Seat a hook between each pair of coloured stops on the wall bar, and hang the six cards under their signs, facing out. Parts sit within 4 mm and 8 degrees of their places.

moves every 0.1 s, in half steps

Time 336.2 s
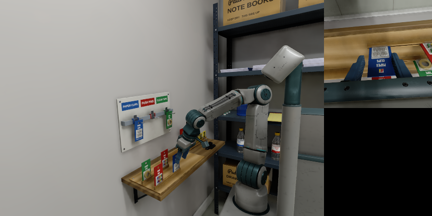C509 R518600453470593523438500421054e617523466

hold
hold
hold
hold
R492518502
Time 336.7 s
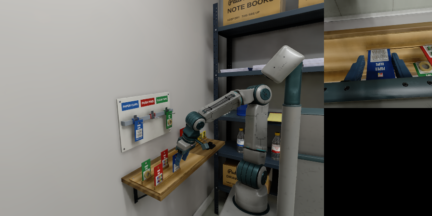C509 R518601453470593522438499421054e617523466

R487534505499500498500
R488542507
R491534508
R494518506
R497506502
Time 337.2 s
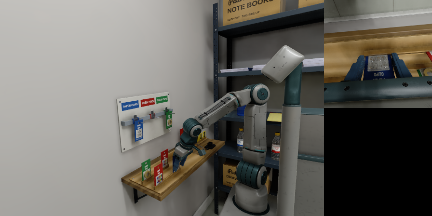C509 R515609455471593522438499421054e612522462

hold
R500500500500498500485
hold
R500500500500500500500
hold
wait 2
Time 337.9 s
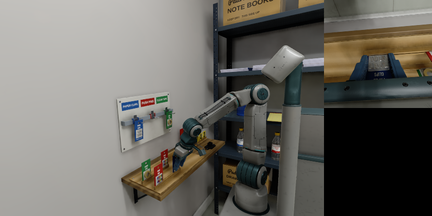C509 R515609455471593522439499421041e612522462

R503480501
R497456499e512504516
R480434498e498500508
R458424495
R439418491501500502500
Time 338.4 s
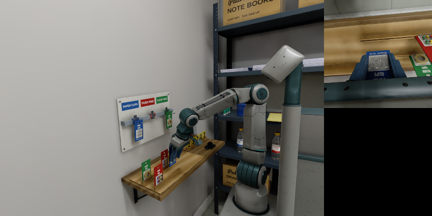C509 R510595454471593522439499421041e611522463

R432416491
R429418490
R429418490
R432418491501500502500
R431420494
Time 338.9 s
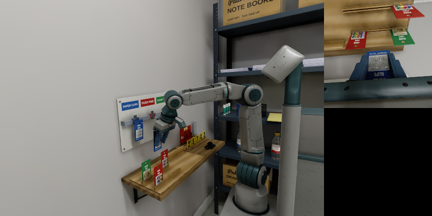C509 R492573451470593523439499421041e598520451

R430430503
R432444514
R455468514
R482488506501500502500
R498498501
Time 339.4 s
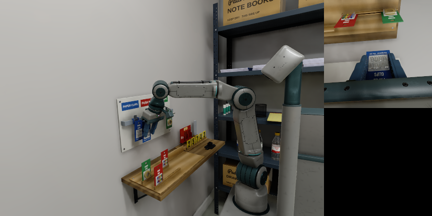C509 R481564453469592523439499421041e586522442

hold
R499500503
R492500509
R481500518500498500500
R474504522
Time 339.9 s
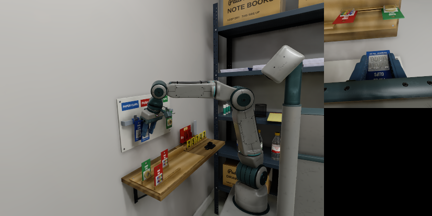C509 R478564455469592523439499421041e584522442

R472506523
R472506523
R474506522
R485504514
hold
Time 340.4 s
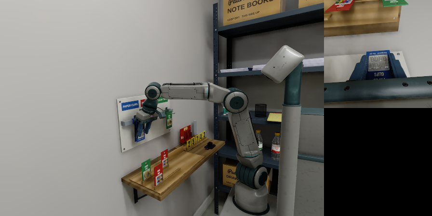C509 R472565460469592523439499421041e577524440

hold
hold
hold
R500500500498500501513
hold
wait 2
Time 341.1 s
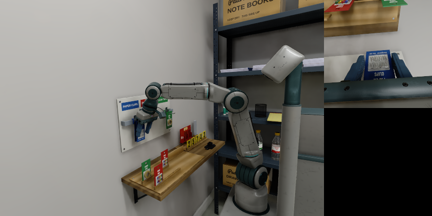C509 R472565460468592522439498421054e577524440

R509496495
R521490485
R535492468
R544508452503500501500
R548528440504500502500
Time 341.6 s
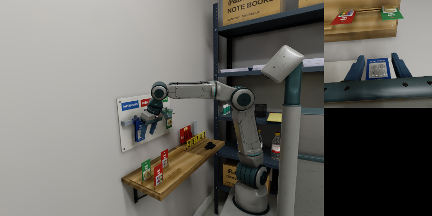C509 R480566453468592523439499420054e584522442

R547544433
R543554435502502503500
R541560435
R540562437502500503500
R538566441504500502500
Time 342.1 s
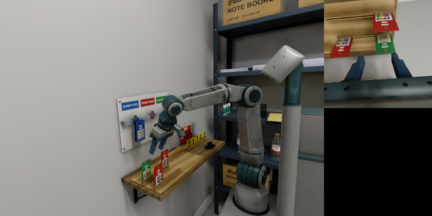C509 R491580436465590525439499421054e594521447

R536568442
R536570442501502502500
R527574454501502502500
R510578473
R497564490
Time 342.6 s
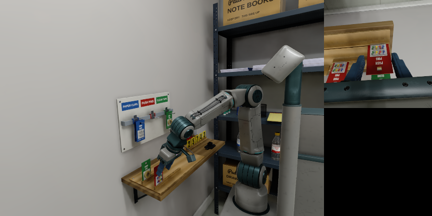C509 R497599425465589528438500421054e595521445

R497534499
hold
hold
hold
R494516506
R490532510
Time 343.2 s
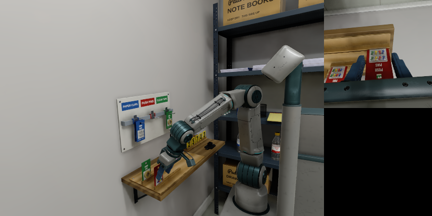C509 R496602426465589527438499421054e593521443

R486540513
R487530510
R492518507
hold
hold
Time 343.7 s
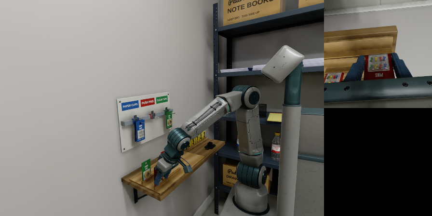C509 R494609428465590527438500421054e590521441

R500500500501500502485
hold
hold
hold
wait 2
R502478499
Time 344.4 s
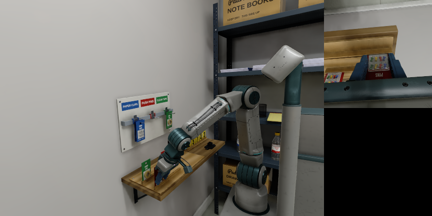C509 R494609428464589528438500421041e590521441

R502456503
R507438528
R512432556
R517430578
R520430586e546500559
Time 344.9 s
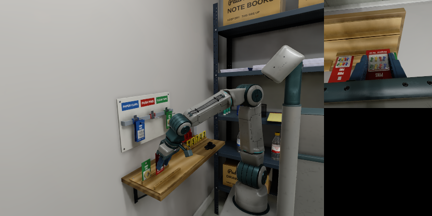C509 R496594437464589527438499421041e598520449

R520432590
R521434587501500502500
R522434589
R522434589
R521434587
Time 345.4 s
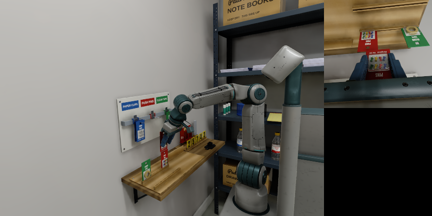C509 R501577460463589528438499421041e609521462

R518434587e525506532
R503440584
R487452577
R485472546503500501500
hold
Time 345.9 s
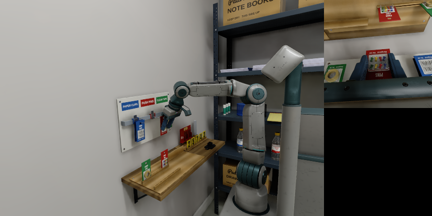C509 R501564479463589528438499421041e610522465

R499498503
hold
R498500501
R490500506
R479502512
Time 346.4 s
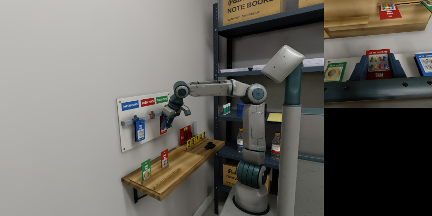C509 R500564480463588528439499421041e610522464

R475506517
R474506520
R472504523
R468502525
R470500524
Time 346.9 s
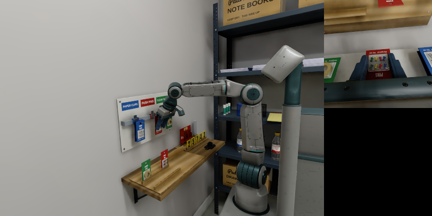C509 R493565485463588528438499421041e602521458

R474502522
R484502512500500500500
hold
hold
R500500500500500500513
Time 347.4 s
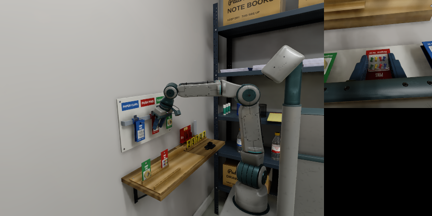C509 R490565488463588529438499421041e597520454

hold
hold
hold
R503498498
R515494489
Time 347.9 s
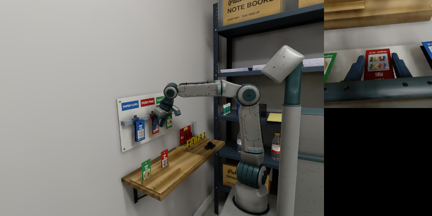C509 R490565487463588529438500421054e597520454

R527492479
R537508464e544504544
R537534453e545506546
R533558449499500498500
R528572449
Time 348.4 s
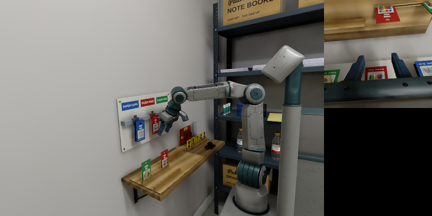C509 R498572477463589528438500421054e607521463

R525578451
R525578451
R525578451
R522580455497500499500e502500503
R509580472e490498494
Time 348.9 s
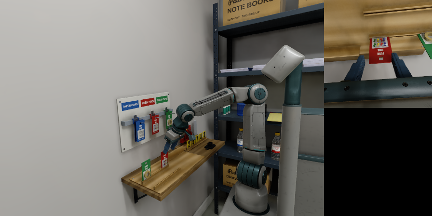C509 R504593465464589528438499421054e611522464

R496576489e477496484
R494550497
hold
hold
hold
hold
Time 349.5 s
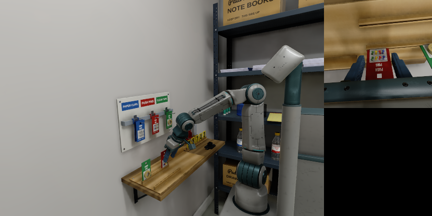C509 R504601464464589527438499421054e608521462

hold
R494516506
R488534511
R485540514
R487532510502498499500
R492520507
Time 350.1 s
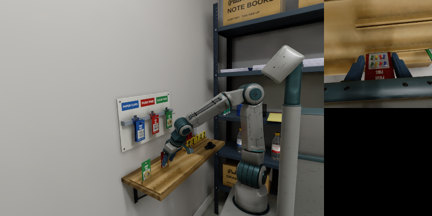C509 R501608467464589527438499421054e603521457

R497508502
hold
R500498500498500501485
hold
hold
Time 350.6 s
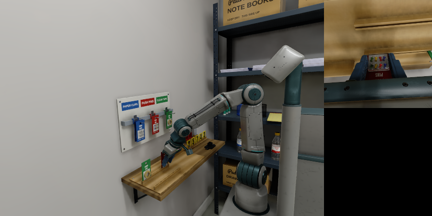C509 R501609467464589527439499421041e602521457

hold
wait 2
R500480500
R500456500
R504428507
R507408517
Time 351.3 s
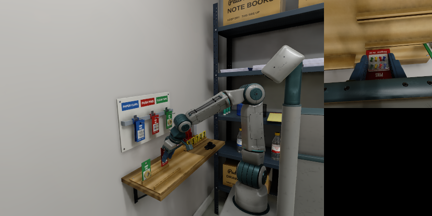C509 R501601467464589527439499421041e605521460

R511396523e536508537
R511394526503500501500e529508534
R512396528e524506525
R510396529e516504516
R497408534
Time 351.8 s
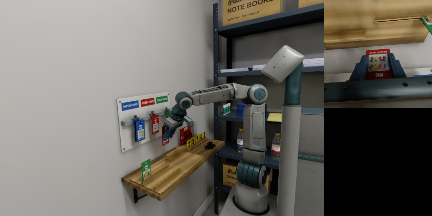C509 R503574474463589528439499421041e613522467

R481424539501500502500
R482456524
R493484511
hold
hold
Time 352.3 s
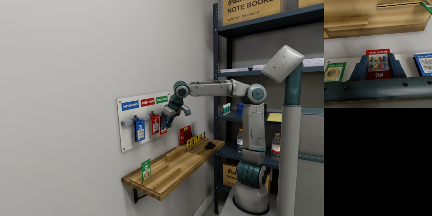C509 R501564479463588528439499421041e610522465

hold
hold
R489500509
R480502517
R471504522
R471506522501500502500
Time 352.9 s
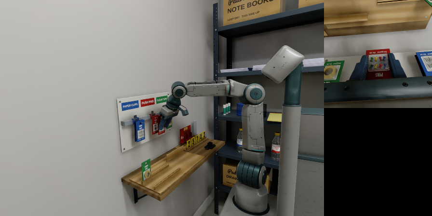C509 R497564482463588528439499421041e607521462

R472506523
R475504521
R483502515
hold
hold
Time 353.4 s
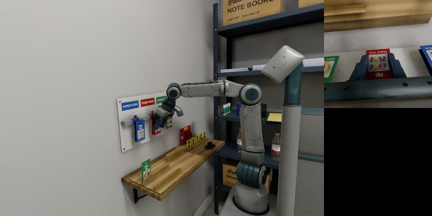C509 R492565486462588528439499421041e601521457

hold
R500500500500500500513
hold
hold
hold
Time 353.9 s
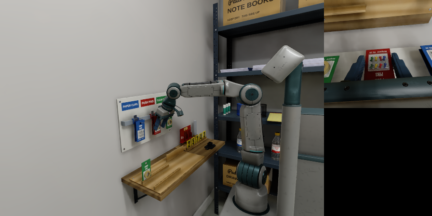C509 R492565486462588529439499421054e601521458

R508496493
R522490482
R525496463
R516516440e517502518
R498538420499500498500e498500501
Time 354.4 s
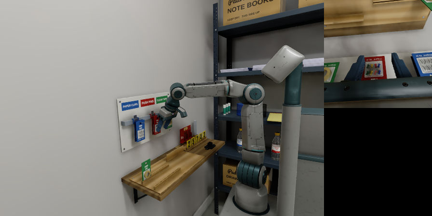C509 R496567477462588529439499421054e606521461

R485552414e481498483
R476560415499500498500e469496467
R473562414
R473562414499500498500
R473560414
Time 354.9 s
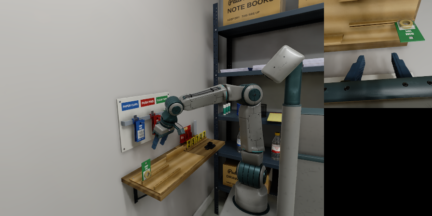C509 R490582455464589528439500421054e599520453

R473560414
R473562414497500499500
R472566428
R470574453
R475562477
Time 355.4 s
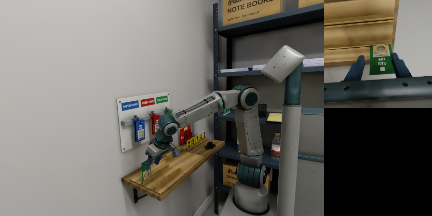C509 R483599438464589528438500421054e588522440

R486532492
R497506499
hold
hold
R494516506497500495500
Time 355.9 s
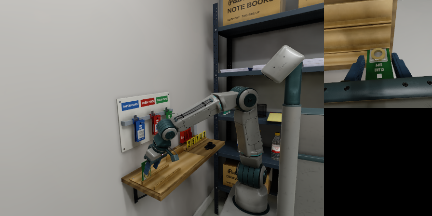C509 R482601437464589527438499421054e586522437

R490532510493500492500
R485540511
R489532509
R494520506
hold
